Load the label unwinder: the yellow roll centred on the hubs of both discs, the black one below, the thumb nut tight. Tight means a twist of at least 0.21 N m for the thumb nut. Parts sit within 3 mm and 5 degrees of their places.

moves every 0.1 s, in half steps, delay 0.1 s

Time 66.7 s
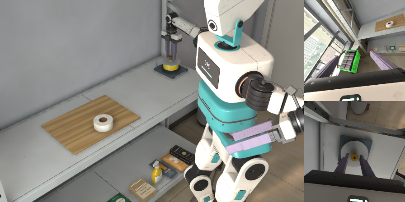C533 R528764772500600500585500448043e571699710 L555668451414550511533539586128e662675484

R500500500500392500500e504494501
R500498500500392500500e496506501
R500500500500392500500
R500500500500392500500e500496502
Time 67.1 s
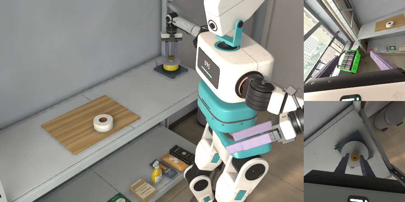C533 R528764772500600500596500528043e571699710 L555668451414550511533539586128e662675484

R500500500500392500500e498502500
R500500500500392500500
R500500500500394500500e498502500
R500500500500394500500e496506499
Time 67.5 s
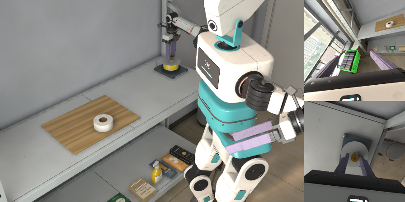C533 R529764772500600500545500589043e571699710 L555668451414550511533539586128e662675484

R500500500500392500500
R502500500500392500500e498502502
R500500500500392500500
R500500500500392500500e500496502
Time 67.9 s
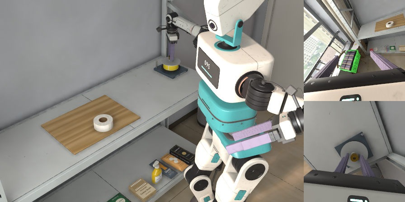C533 R528764772500600500466500594043e571699710 L555668451414550511533539586128e662675484

R500500500500392498500e496502499
R500500500500392500500
R500500500500392500500e500498502
R500500500500392500500e496506499
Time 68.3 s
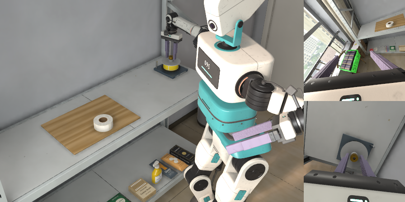C533 R529764772500600500408500538043e571698710 L555668451414550511533539586128e662675484

R500500500500392500500
R500500500500400500500
R500500500500438498500
hold
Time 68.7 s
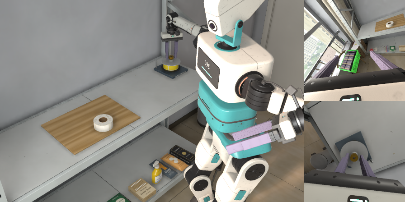C533 R528764772500600500406500465043e571697710 L555668451414550511533539586128e662675484

R500500500500498500500
hold
R500500500500500500483
hold
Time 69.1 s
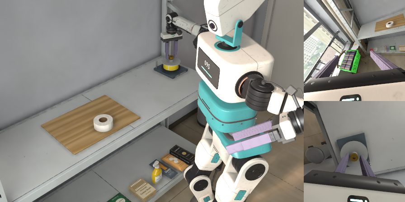C533 R528764772500600500408500461043e571697710 L555668451414550511533539586128e662675484

hold
hold
R498500498500500502500
hold
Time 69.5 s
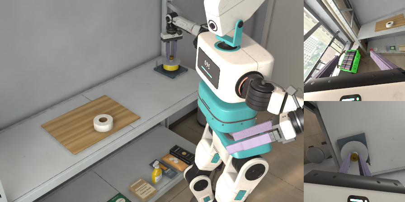C533 R529764772501600500408501461030e572697710 L555668451414550511533539586128e662675484

R498500498500508502494
R498500498500546500500e493512497
R498500498500586500500
R498500498500604502500
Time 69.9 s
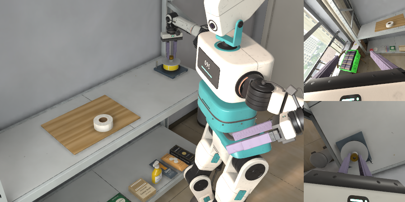C533 R529764772501600500400501494030e571699710 L555668451414550511533539586128e662675484

R498500498500610502500e491516497
R498500498500610502500
R498500498500610502500
R498500498500610502500e489518496
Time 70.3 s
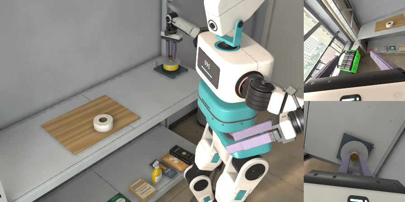C533 R529764772501600500428500569030e569701709 L555668451414550511533539586128e662675484

R498500498500608502500
R498500498500608502500
R498500498500610502500e487518494
R498500498500610502500e493512495
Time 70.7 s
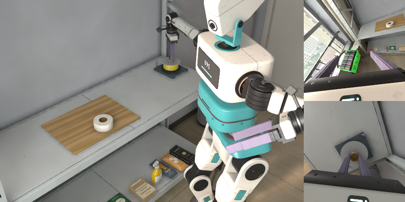C533 R529764772501600500501500600030e566705708 L555668451414550511533539586128e662675484

R498500498500610502500
R498500498500610502500e504502499
R498500498500610500500
R498500498500608500500e504500499
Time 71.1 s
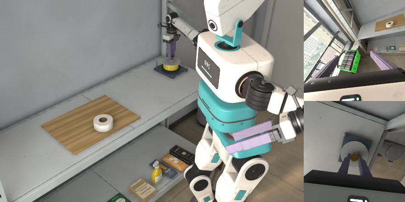C533 R529764772500600500574500567030e566705708 L555668451414550511533539586128e662675484

R498500498500608500500
R498500498500610500500e502498500
R498500498500610500500
R498500498500608500500e500502498
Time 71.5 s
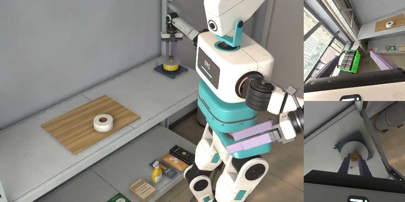C533 R529764772500600500600500491030e566705708 L555668451414550511533539586128e662675484

R498500498500610500500
R498500498500610500500e502502498
R498500498500610500500
R498500498500608500500e502498500
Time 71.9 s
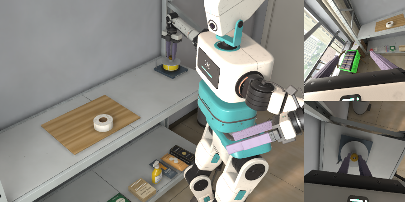C533 R529764772500600500561500421030e566706707 L555668451414550511533539586128e662675484

R498500498500608500500
R498500498500610500500e502498502
R498500498500610500500
R498500498500610500500
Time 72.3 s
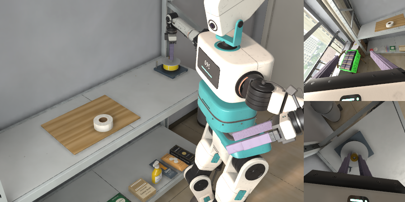C533 R529764772500600500484500401030e566706707 L555668451414550511533539586128e662675484

R498500498500602500500
R498500498500562500500
R498500498500522500500
hold
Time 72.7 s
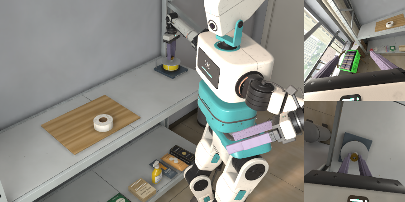C533 R529764772500600500439500420030e565708707 L555668451414550511533539586128e662675484

hold
R498500498500500500513
hold
hold
R500500500
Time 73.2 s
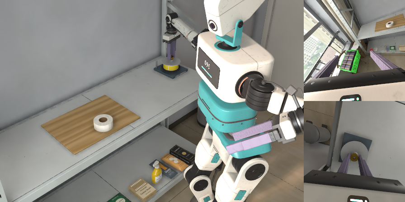C533 R528764772500600500439500421043e564708707 L555668451414550511533539586128e662675484

R502500500500492500500
R500500500500454500500
R500500502500414500500
R500500500500396500500
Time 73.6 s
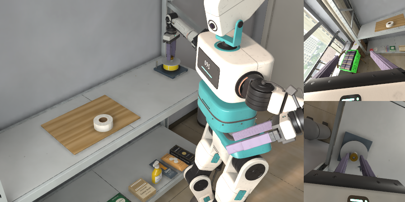C533 R528764772500600500460500408043e566706707 L555668451414550511533539586128e662675484

R500500500500394500500
R500500500500392500500
R500500500500392500500
R500500500500392500500
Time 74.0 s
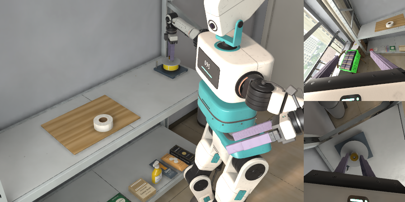C533 R528764772500600500540500408043e569702709 L555668451414550511533539586128e662675484

R500500500500392500500e507490503
R500500500500392500500
R500500500500394500500
R500498500500394500500
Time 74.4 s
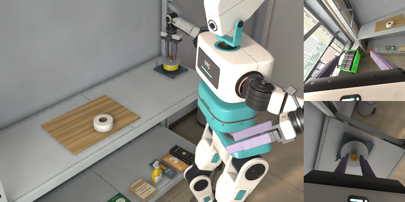C533 R528764772500600500594500467043e571699710 L555668451414550511533539586128e662675484

R500498500500392500500e500498502
R500500500500392500500e496506501
R500502500498392500500
R500500500500392500500e498502500
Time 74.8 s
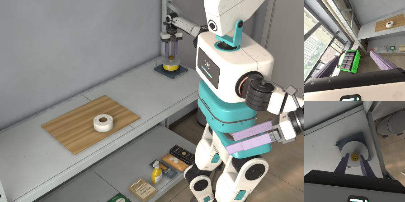C533 R528764772500600500589500546043e571698710 L555668451414550511533539586128e662675484

R500500500500392500500
R500500500500392500500e500500500
R500500502500392500500e498506498
R500500500500392500500
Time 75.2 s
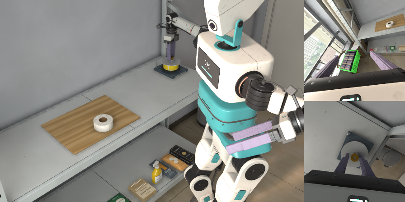C533 R528764772500600500526500597043e571699710 L555668451414550511533539586128e662675484

R500500500500394500500e502496502
R500500500500392500500e496506499
R500500500500392500500
R500500500500392500500e500500500
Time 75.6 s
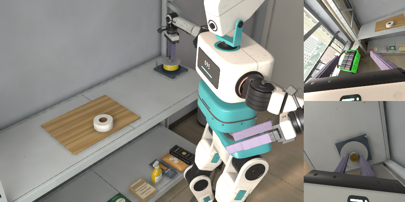C533 R528764772500600500447500585043e571699710 L555668451414550511533539586128e662675484

R500500500500392500500e496502501
R500500500500394498500
R500500500500392498500
R500500500500392500500e505490503
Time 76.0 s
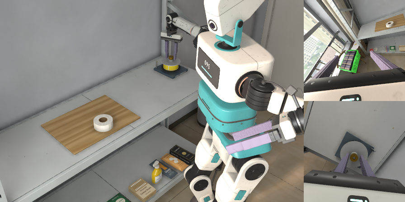C533 R528764772500600500402500519043e571697710 L555668451414550511533539586128e662675484

R502500500500400500500
R500500500500438500500
R500500500500478500500
hold
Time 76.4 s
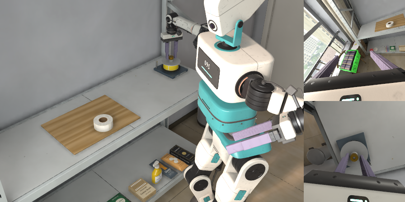C533 R528764772500600500408500462043e572696711 L555668451414550511533539586128e662675484

hold
R500500500500502500483
hold
hold
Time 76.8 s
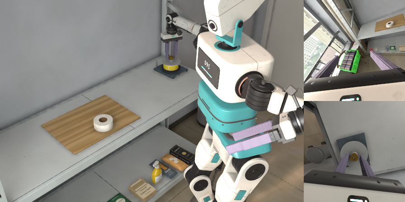C533 R528764772500600500408500462043e572696711 L555668451414550511533539586128e662675484

hold
hold
hold
R498500498500506500500
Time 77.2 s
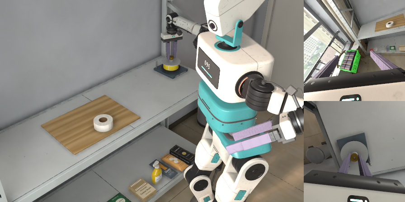C533 R529764772500600500408500462030e572696711 L555668451414550511533539586128e662675484

R498500500500544500494
R498500500500586500500
R498500500500606500500e493516495
R498500500500608502500
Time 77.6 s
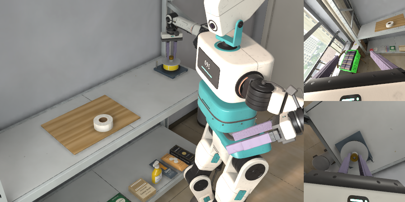C533 R529764772501600500400501504030e571698710 L555668451414550511533539586128e662675484

R498500498500608502500
R498500498500608502500e491516497
R498500498500608502500
R498500498500608502500
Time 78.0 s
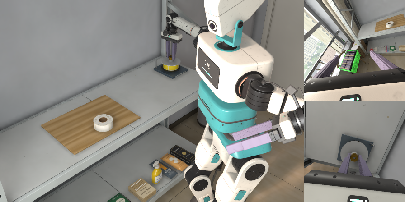C533 R529764772500600500435500576030e570701709 L555668451414550511533539586128e662675484

R498500498500608502500e491520493
R498500498500608500500
R498500498500608500500
R498500498500608502500
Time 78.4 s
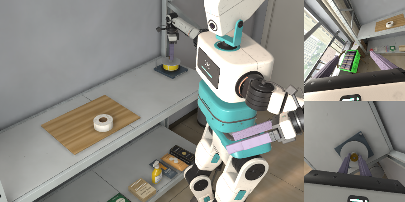C533 R529764772501600500512500599030e567704708 L555668451414550511533539586128e662675484

R500500498500608502500
R498500498500608500500
R498500498500608500500
R498500498500608500500e502500500
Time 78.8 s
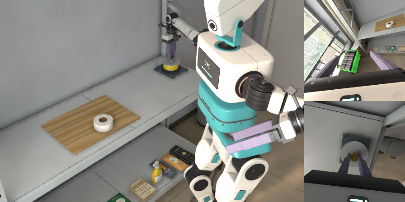C533 R529765772500600500581500558030e565706707 L555668451414550511533539586128e662675484

R498500498500608500500
R498500498500606500500e504498499
R498500498500606500500
R498500498500608500500e502500500
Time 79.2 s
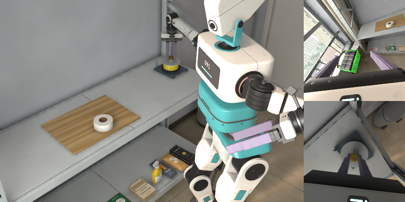C533 R529765772500600500598500481030e566706707 L555668451414550511533539586128e662675484

R498500498500608500500
R498500498500608500500e502500500
R498500498500608500500
R498500498500608500500e502498500
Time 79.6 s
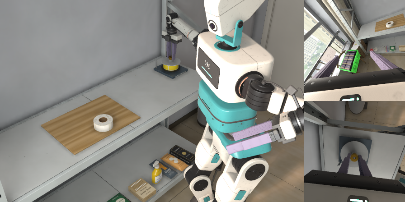C533 R529765772500600500552500415030e566706707 L555668451414550511533539586128e662675484

R498500498500608500500
R498500498500608500500e502498500
R498500498500608500500
R498500498500600500500
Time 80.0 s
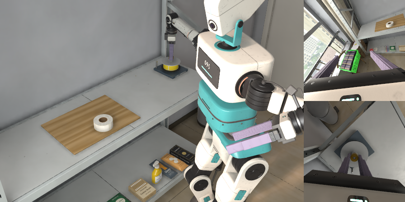C533 R529765772500600500473500404030e566706707 L555668451414550511533539586128e662675484

R498500498500562500500
hold
hold
R498500498500500500500
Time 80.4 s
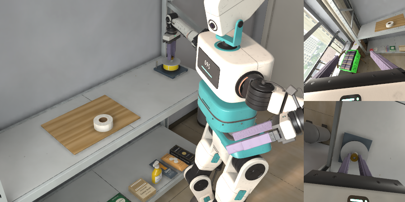C533 R529765772500600500439500420030e565707707 L555668451414550511533539586128e662675484

hold
R498500498500500500513
hold
R498500498500498500500
hold
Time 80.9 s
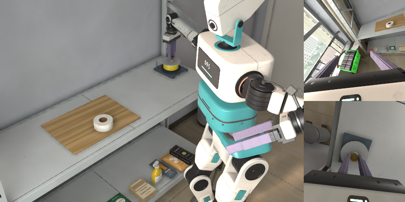C533 R529765772500600500439500421030e565707707 L555668451414550511533539586128e662675484

hold
R500500500
R500500500500492500500
R500500500500456500500
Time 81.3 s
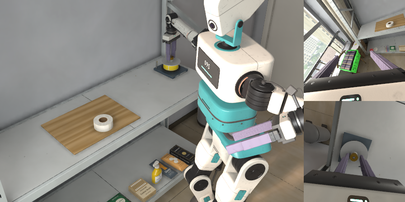C533 R528765772500600500440500420043e565707707 L555668451414550511533539586128e662675484

R500500502500416500500
R502500502500398500500
R502500500500394500500
R500500500500394500500
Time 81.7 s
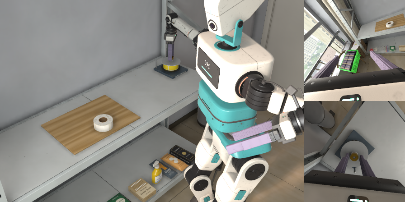C533 R529765772500600500498500400043e568703708 L555668451414550511533539586128e662675484

R500500500500394500500e509492503
R500500500500394500500
R500500500500396502500
R500498500500396502500
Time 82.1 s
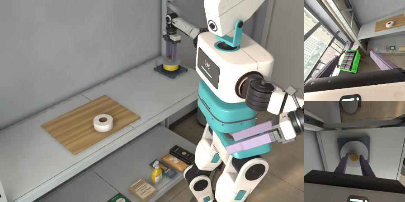C533 R528765772500600500571500430043e570701709 L555668451414550511533539586128e662675483

R500500500500394500500
R498500500500394500500
R500500500500394500500e498504498
R500500500500394500500
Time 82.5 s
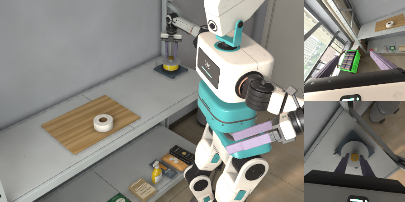C533 R528765772500600500600500503043e571699710 L555668451414550511533539586128e662675484

R500500500500396500500
R500500500500396500500e500504498
R500500500500394500500
R500500500500394500500e502498500
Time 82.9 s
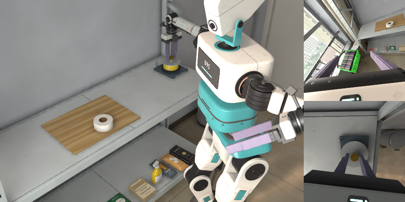C533 R528765772500600500568500574043e571699710 L555668451414550511533539586128e662675484

R500500500500394500500e498504498
R500500500500394500500
R500500500500396500500e500500500
R500500500500396500500e496506499
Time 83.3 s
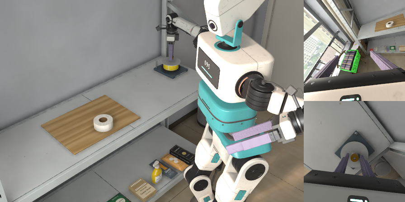C533 R529765772500600500493500600043e571699710 L555668451414550511533539586128e662675484

R500500500500394500500
R500500500500394500500e500496502
R500500500500394500500e496504501
R500500500500394500500
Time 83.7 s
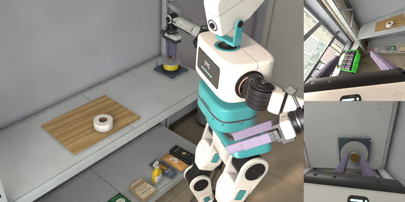C533 R528765772500600500424500564043e571699710 L555668451414550511533539586128e662675484

R502500500500402498500
R500500500500440498500
R500500500500480500500
hold
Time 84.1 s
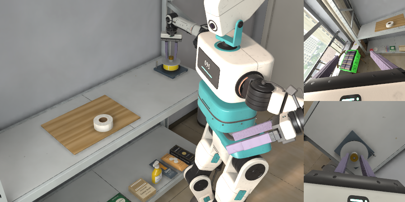C533 R528765772500600500401500513043e571697710 L555668451414550511533539586128e662675484

R500500500
R500500500500500500483
hold
hold
R500500500
